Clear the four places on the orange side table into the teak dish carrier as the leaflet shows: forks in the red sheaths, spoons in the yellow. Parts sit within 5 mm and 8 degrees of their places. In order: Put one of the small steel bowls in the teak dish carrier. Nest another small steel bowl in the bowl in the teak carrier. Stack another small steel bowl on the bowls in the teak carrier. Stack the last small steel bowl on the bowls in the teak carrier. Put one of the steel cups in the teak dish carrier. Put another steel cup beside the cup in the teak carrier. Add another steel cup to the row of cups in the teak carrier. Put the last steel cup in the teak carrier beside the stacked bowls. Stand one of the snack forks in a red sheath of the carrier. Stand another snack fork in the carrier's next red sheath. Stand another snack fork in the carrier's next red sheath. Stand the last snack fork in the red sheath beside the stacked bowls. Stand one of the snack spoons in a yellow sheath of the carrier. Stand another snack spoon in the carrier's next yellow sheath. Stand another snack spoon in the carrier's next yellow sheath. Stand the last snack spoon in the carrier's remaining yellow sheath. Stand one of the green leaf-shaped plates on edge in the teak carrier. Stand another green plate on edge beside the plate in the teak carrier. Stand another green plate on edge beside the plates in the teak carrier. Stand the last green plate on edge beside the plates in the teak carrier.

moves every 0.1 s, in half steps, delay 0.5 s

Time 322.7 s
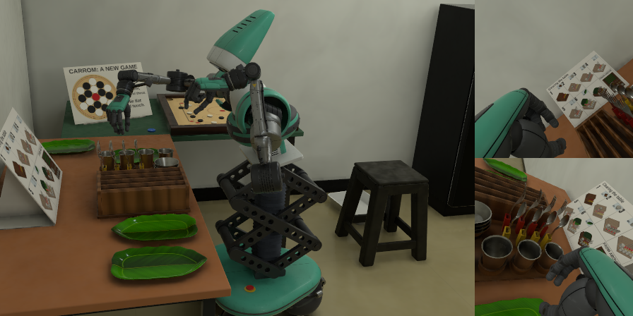C521 R398668746511599489472493404033t515520624i524568625m506568625r490540566l479539559e438640844 L471616657453588496588547508008t515470625i515437626m507456574r490460566l479461559e531663634

R515552557490472512500t500500501i500501500m501500500r500500499l501500500
R509544530494482508500t500503500i500499500m500499500r500500499l501500499
R502526511r500501498l501500498
R500508503t500501500i500501500m500501500r500500501l500500501
Rm500502500
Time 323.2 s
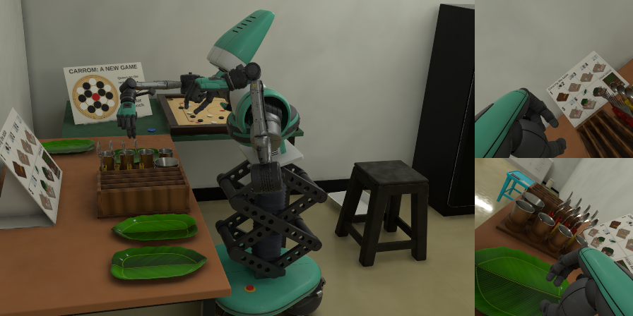C521 R402682773509597479512478403027t515524624i524566625m506566625r490540566l478539560e452646861 L471616657453588496588547508008t515470625i515437626m507456574r490460566l479461559e531663634

R501500499500498500500r500500502l500500502
hold
hold
hold
R501502501
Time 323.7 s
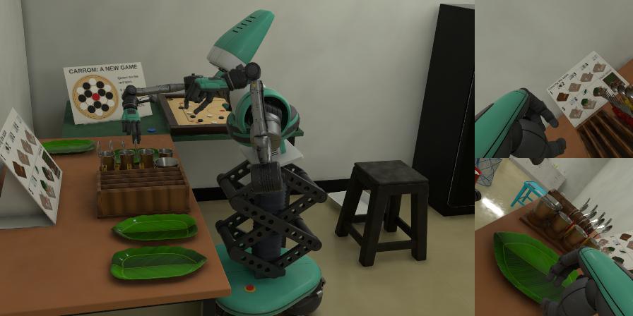C521 R403690779506597475524475406025t515527624i524566625m506566625r490540565l479539559e456648864 L471616657453588496588547508008t515470625i515437626m507456574r490460566l479461559e532663634

R504506502
R504508502
R503508500
R503508500499498499500
R503508500
R501508501
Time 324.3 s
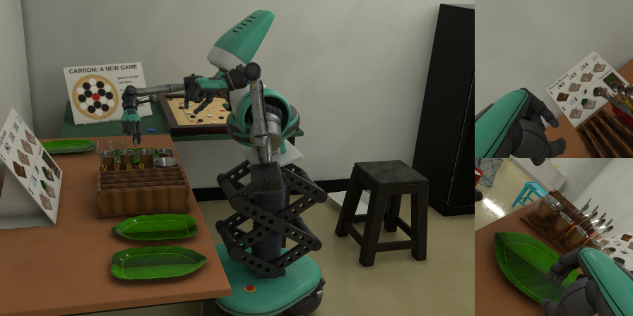C521 R403690779506597475525474407026t515526624i524567625m506567625r490540566l479539560e456648864 L471616657453588496588547508008t515470625i515437626m507456574r490460566l479461559e532663634

R504508502
R503508500
R500510500
R500510500
R500510500
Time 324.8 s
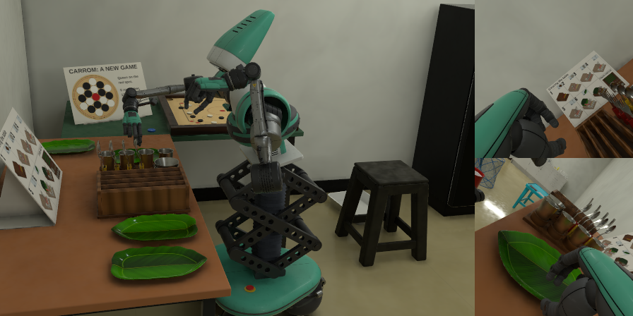C521 R404693779507596475526474407026t515526624i524567625m506567625r490540566l479539560e457649864 L471616657453588496588547508008t515470625i515437626m507456574r490460566l479461559e532663634

R500512500
R500512500
R500510500
R500510500
R501510501
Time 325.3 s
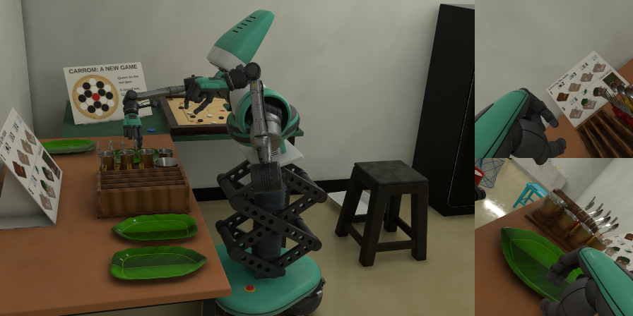C521 R405695779507596475526474407026t515526624i524567625m506567625r490540566l479539560e457649864 L471616657453588496588547508008t515470625i515437626m507456574r490460566l479461559e532663634

R501510501
R500510500
R501498499
R501498499
hold
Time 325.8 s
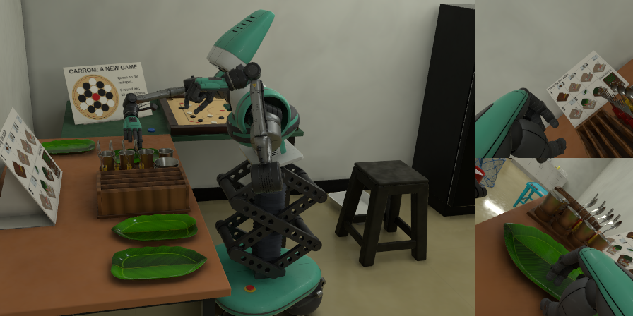C521 R405698779507596475526474407026t515526624i524567625m506567625r490540566l479539560e457650864 L471616657453588496588547508008t515470625i515437626m507456574r490460566l479461559e532663634

hold
hold
hold
Rt500505500i500495500m500495500
hold
